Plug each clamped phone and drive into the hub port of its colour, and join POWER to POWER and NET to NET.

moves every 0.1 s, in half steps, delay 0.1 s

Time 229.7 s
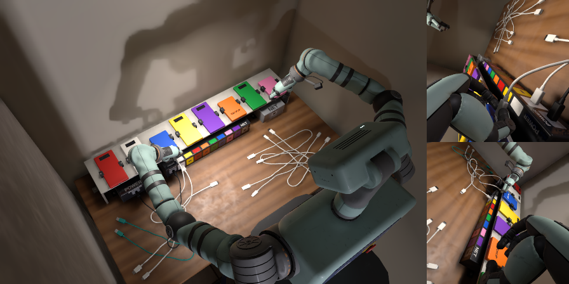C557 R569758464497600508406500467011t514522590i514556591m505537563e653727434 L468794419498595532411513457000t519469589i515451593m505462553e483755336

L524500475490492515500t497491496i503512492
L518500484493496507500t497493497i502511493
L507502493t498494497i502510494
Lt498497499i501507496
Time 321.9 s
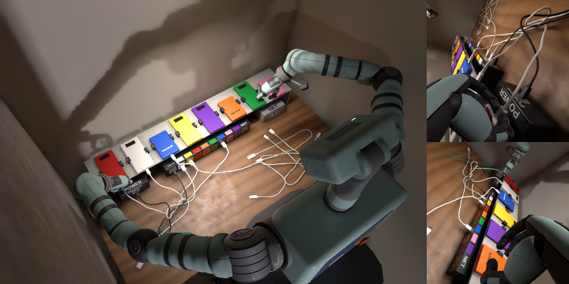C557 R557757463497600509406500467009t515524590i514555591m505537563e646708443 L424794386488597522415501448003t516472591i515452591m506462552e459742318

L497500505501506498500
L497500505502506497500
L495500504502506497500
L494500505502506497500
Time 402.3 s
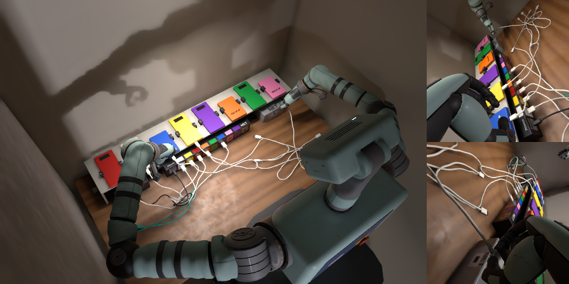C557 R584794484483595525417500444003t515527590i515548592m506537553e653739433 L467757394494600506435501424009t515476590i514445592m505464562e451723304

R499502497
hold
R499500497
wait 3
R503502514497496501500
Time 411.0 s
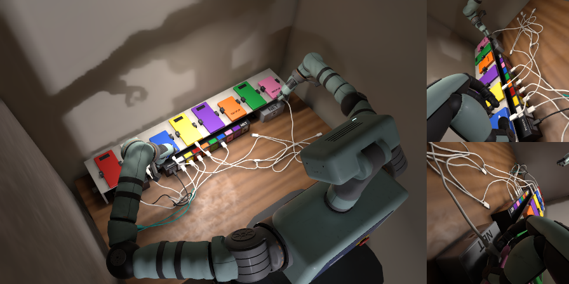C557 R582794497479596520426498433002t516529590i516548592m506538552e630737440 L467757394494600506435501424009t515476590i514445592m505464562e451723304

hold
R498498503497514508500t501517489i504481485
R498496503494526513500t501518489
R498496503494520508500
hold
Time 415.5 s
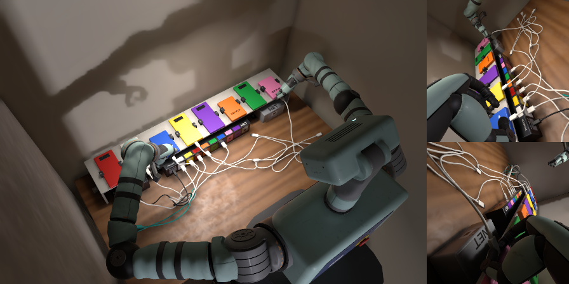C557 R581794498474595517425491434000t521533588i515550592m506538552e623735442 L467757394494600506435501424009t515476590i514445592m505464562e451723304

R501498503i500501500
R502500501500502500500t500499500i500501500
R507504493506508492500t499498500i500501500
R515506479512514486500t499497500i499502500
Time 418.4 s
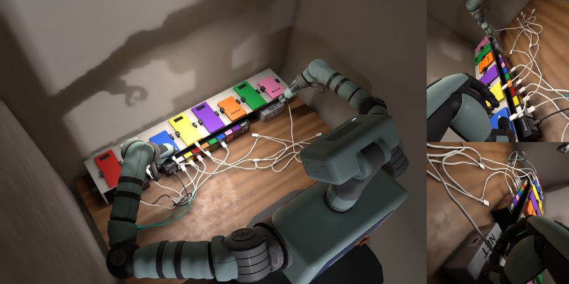C557 R585794493483595526417500444000t516532590i516544591m505537560e646739436 L467757394494600506435501424009t515476590i514445592m505464562e451723304

R490502510
R490500510m500500497
Ri503486491
hold
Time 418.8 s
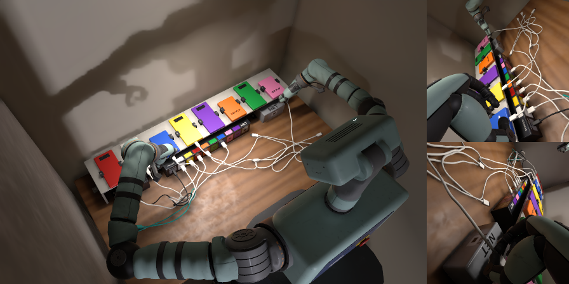C557 R584794493483595526417500444000t516532589i516544591m505537557e644739437 L467757394494600506435501424009t515476590i514445592m505464562e451723304

Rm500500498
hold
Rt502516491i504484489m500501498
R494500508t502518488i504482486
R495500507t502519488
R494500508i504481486
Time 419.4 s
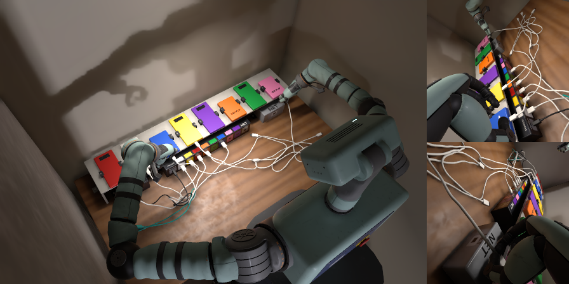C557 R584794493483595526417500444000t516532589i516544591m505537553e644739437 L467757393494600506435501424009t515476590i514445592m505464562e451723304

R492498509
R492500512
R494502515
R492500516
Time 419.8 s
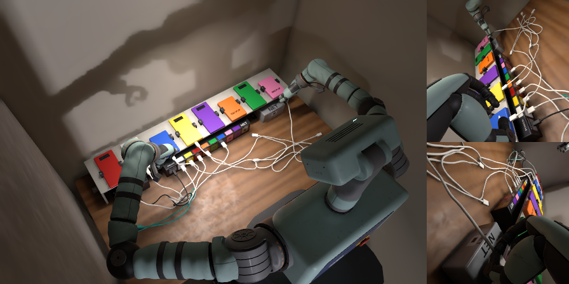C557 R584794493483595526417500444000t516532589i516544591m505538553e644739437 L467757393493600506435501424009t515476590i514445592m505464562e451723304

R490500515
R489500517
R490500518
hold
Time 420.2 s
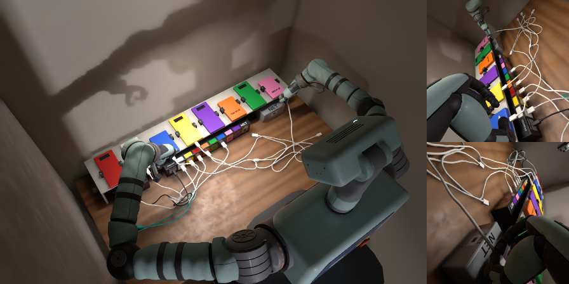C557 R584794493483595526417501444000t516532589i516544591m505538553e644739437 L468757393493600507435501424009t515476590i514445592m505464562e451723304

hold
hold
R495500511
R499500504t501513493i502487491m500500502
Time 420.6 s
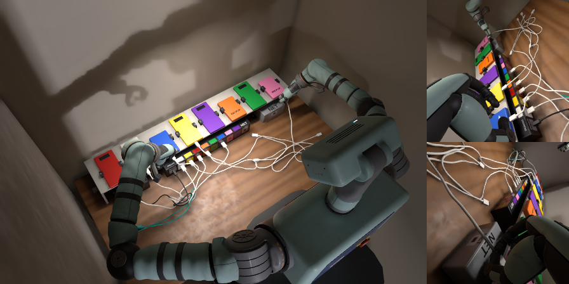C557 R584794493483595526417501444000t516532589i516544591m505538553e643739437 L467757393493600507435501424009t515476590i514445592m505464562e451723304

R502500501t499501499i500500498m500499506
R503500499t499492502i499510500m500500507
R502498497t498490502i498511500m500500505
R502494494t499490502i498511501m500500505
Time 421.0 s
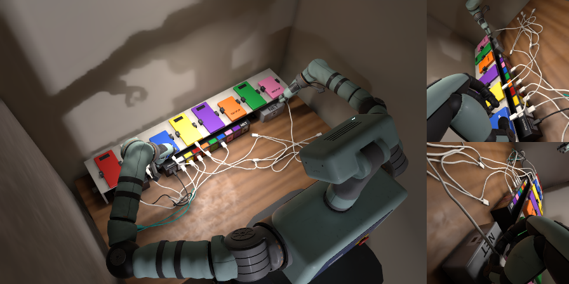C557 R584794493483595526417500444001t515529590i516549591m505537559e646739436 L467757394494600506435501424009t515476590i514445592m505464562e451723304

R500482486500494500500t499496500i499505501
R495472472502488501500i500501500
R478470451504474505500i500499500
R456474433505462506500
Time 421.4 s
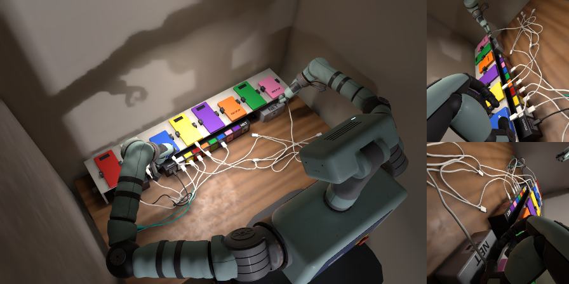C557 R583789489480595526421500438011t514523591i514556592m505537563e649738436 L467757394494600506435501424009t515476590i514445592m505464562e451723304

R437498433505456506500i500499500
R425524436504452508500e452522506
R418534439506452509500e441526505
R420536440506454509500
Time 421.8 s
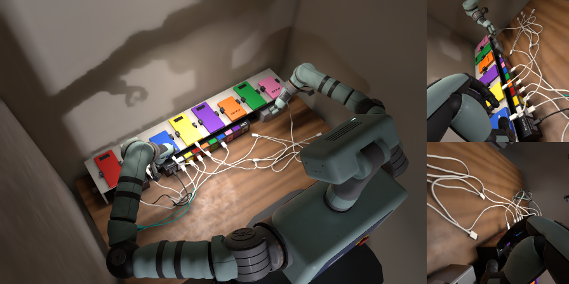C557 R568790474467592521447500415010t514523591i514556592m505537563e645740436 L467757394494600506435500424009t515476590i514445592m505464562e451723304

R431536448503456509500
R444536457502458508500
R466528472503468507500
R486520488501480506500
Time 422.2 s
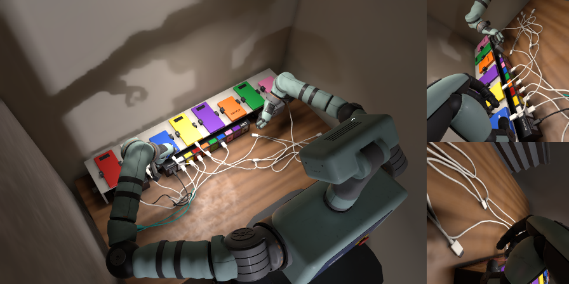C557 R553798464456589510477500403010t514523591i514555592m505537563e630746436 L467757394494600506435501424009t515476590i514445592m505464562e451723304

R498512496501490503500
hold
hold
hold
hold
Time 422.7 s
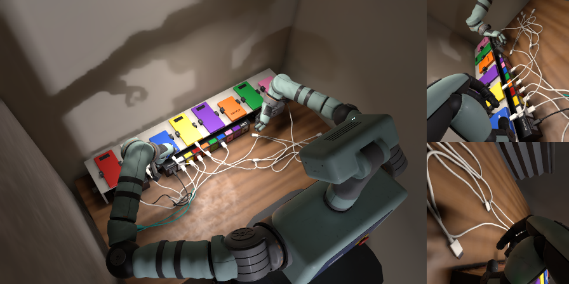C557 R552800463454588508484500401010t514523591i514555592m505537563e626747435 L467757394494600506435501424009t515476590i514445592m505464562e451723303

R502500501
hold
R502502501
hold
hold
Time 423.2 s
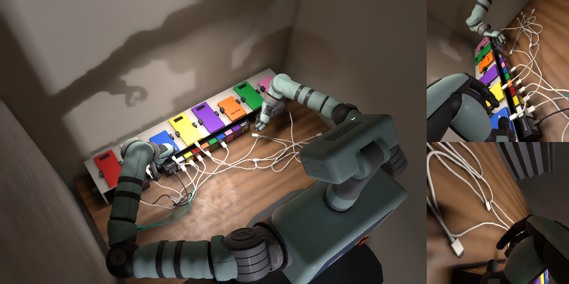C557 R552800463454588508484500401010t514523591i514555592m505537563e625747435 L467757394494600506435501424009t515476590i514445592m505464562e451723304

hold
R506530495499498497500t501499500i500502500
R512560493499496497500
R512570493499496497500t500499500i500501500
R510566492
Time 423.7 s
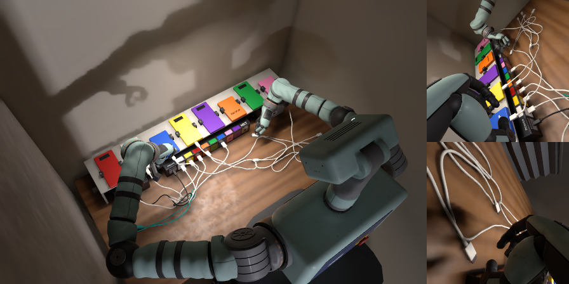C557 R554808463455589506486500401012t515522591i514557592m505537563e623749434 L467757394494600506435501424009t515476590i514445592m505464562e451723304

R508548496501498498500
R504530498
R501518498
R503512499
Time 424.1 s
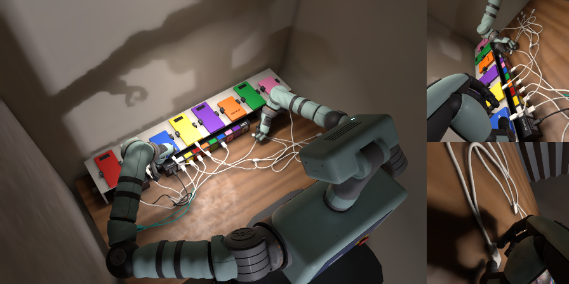C557 R555818462455589506487500401012t514522591i514557592m505537563e618752432 L467757394494600506435501424009t515476590i514445592m505464562e451723304

hold
R500508500
hold
Ri500500501
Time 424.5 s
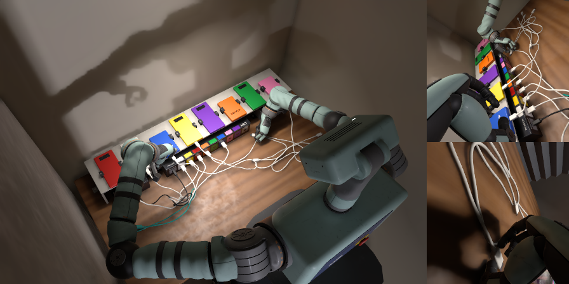C557 R555818462455589506487500401012t514522591i514557591m505537563e617753432 L467757394494600506435501424009t515476590i514445592m505464562e451723304

hold
R503510499
Ri500500502
hold
R500510500
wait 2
Rt500503500i500498502
Rt500505500i500496501
R502512501
